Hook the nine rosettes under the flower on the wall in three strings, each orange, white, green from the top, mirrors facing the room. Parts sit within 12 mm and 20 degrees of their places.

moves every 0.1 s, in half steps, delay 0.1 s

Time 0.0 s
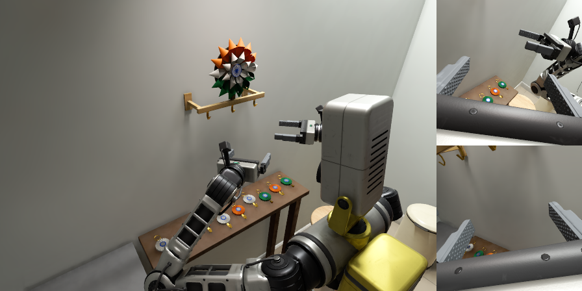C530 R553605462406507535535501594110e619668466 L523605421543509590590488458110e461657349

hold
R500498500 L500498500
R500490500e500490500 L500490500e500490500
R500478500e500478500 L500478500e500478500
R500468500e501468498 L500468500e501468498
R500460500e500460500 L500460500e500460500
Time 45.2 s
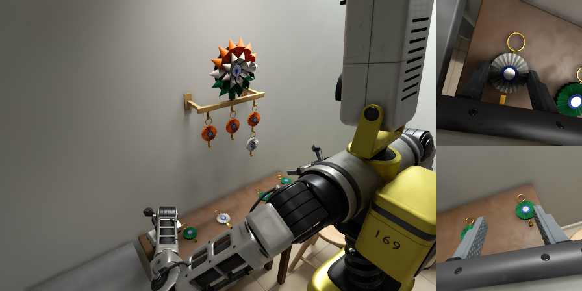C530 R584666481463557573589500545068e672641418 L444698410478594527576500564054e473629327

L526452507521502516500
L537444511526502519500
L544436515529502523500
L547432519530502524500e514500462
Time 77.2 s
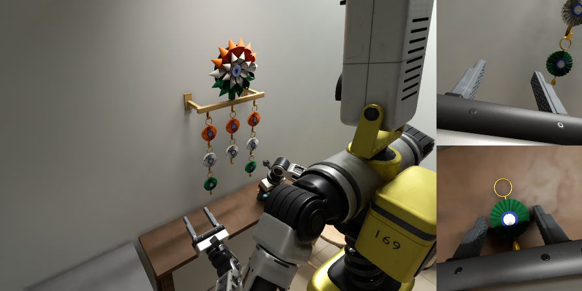C530 R551698475482595527584500555068e622656423 L476658411449467580584500554068e500644303

hold
hold
R500500500
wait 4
R500500500500500500495
Re509494516
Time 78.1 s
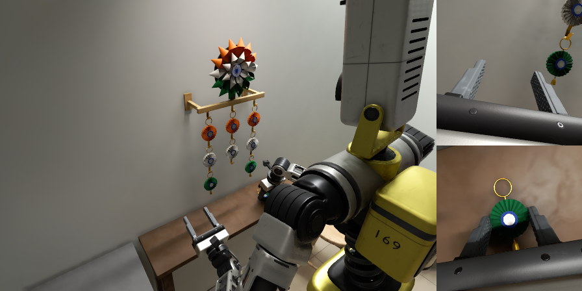C530 R551698475482595527584500555055e622656423 L476658411449467580584500554068e500644303

Re518490530
R502498496504500502500e524492522
R508492486508500507500
R510482474515500510500
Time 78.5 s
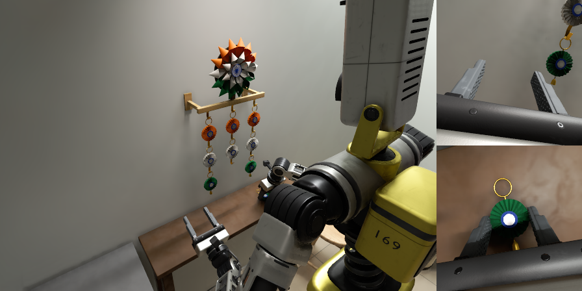C530 R551698475482594528584500554054e625655427 L476659411449467580584500554068e500644303

R511472463524500515500
R506464455529500518500
R494458453532500520500
R483452456533500523500
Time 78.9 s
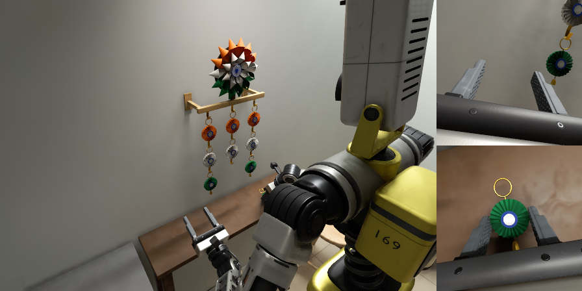C530 R553692467472586542584500554054e635657420 L476658411449467580584500554068e500644303

R477450460533500523500
R472450464531500522500e510508453
R466452466531500522500
R464452471534500521500
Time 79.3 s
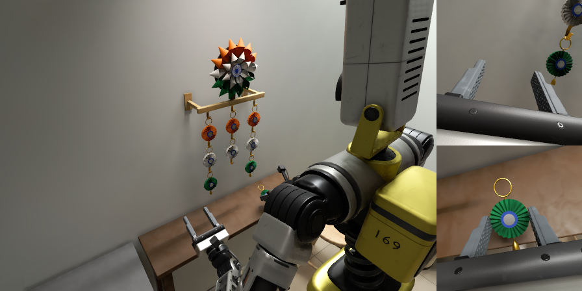C530 R548682458460568561584500554054e640658410 L476658411449467580584500554068e500644303

R462452474534500521500
R460452478534500521500e489502496
R457452479533500523500e485500524
R455454482533500523500e478500531
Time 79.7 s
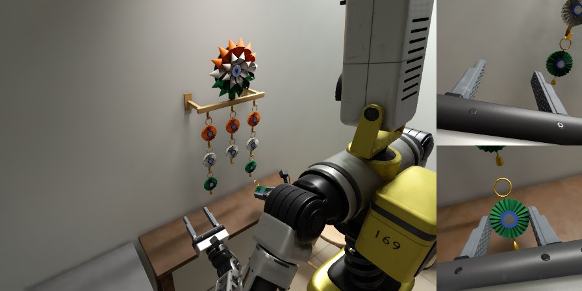C530 R539670452450541577584500554054e637659406 L476658411449467580584500554068e500644303

R453454486533500523500e469500527
R452454487534498521500e463500518
R453454490534498521500e458500518
R451454494531500522500e454500509
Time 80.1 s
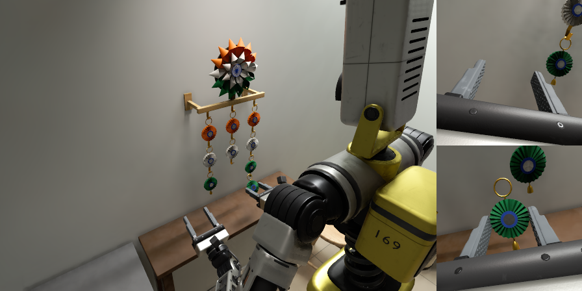C530 R530662449446516583584500555054e632659410 L476658411449467580584500554068e500644303

R450454500531500522500
R451458503531500522500
R453462511532500520500
R460466515527500517500
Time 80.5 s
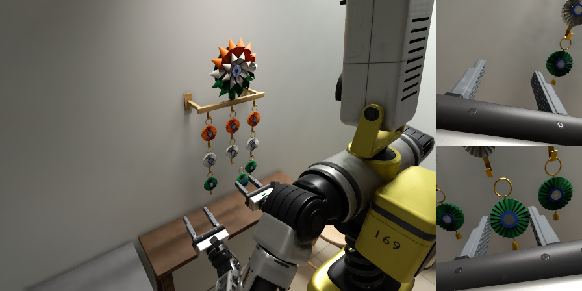C530 R520652449446487583584500554054e621659413 L476658411449467580584500554068e500643303

R472474519520500513500
R480486519513500509500
R482496524
R485506524
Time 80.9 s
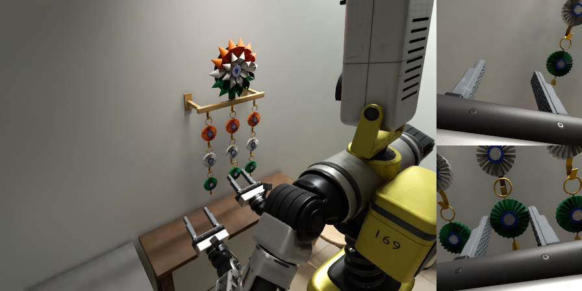C530 R513647452448468580584500554054e613657417 L476658411449467580584500554068e500644303

R490512518
R496518507
R500520500
R501516498
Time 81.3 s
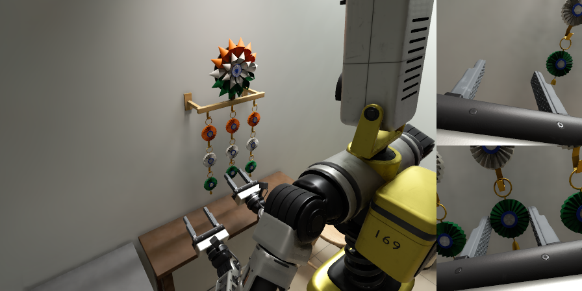C530 R511649456449468579584500554054e610656419 L476658411449467580584500554068e500644303

R501508498
hold
hold
hold
R500500500500500500514
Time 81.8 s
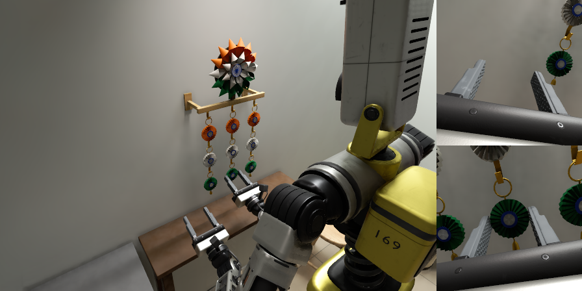C530 R511651456449468580584500554054e610656418 L476658411449467580584500554068e500644303

hold
hold
hold
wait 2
R510500485
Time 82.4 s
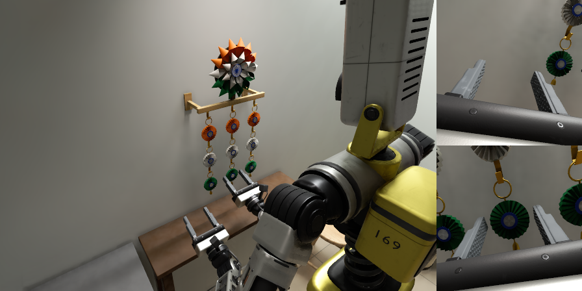C530 R511651456449468580584500554068e610656418 L476658411449467580584500554068e500644303

R522500469
R538502452
R553500445
R565500444
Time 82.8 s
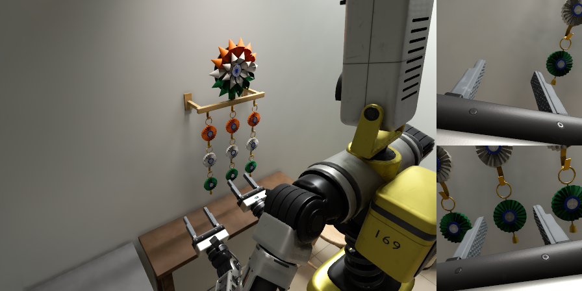C530 R517651448448468580584500555068e614657416 L476659411449467580584500554068e500643303

R569500454e560504499
R558500470502500501500e547500510
R540500485
R519500494
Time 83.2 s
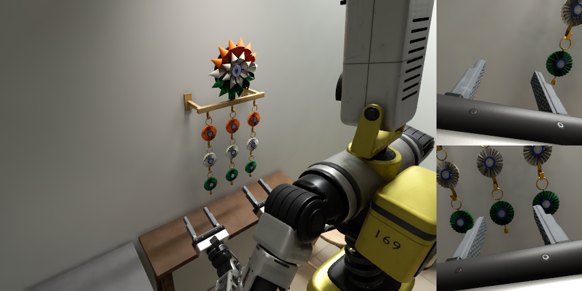C530 R530651439448468579584500555068e626659414 L476658411449467580584500554068e500644303

hold
R500500500
hold
hold
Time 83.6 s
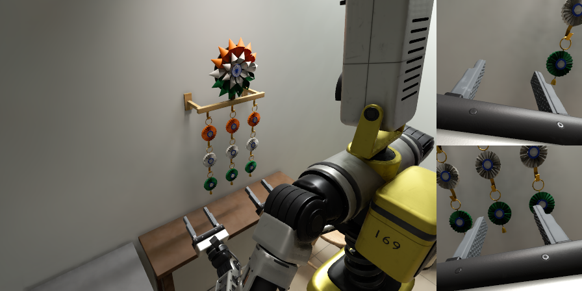C530 R531651439448468579584500555068e629659414 L476658411449467580584500554068e500644303

hold
hold
hold
hold
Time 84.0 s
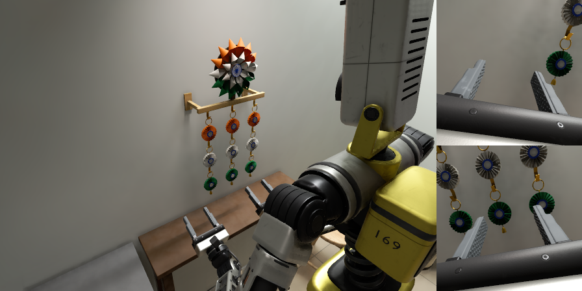C530 R531651439448468579584500555068e628659414 L476658411449467580584500554068e500644303

done
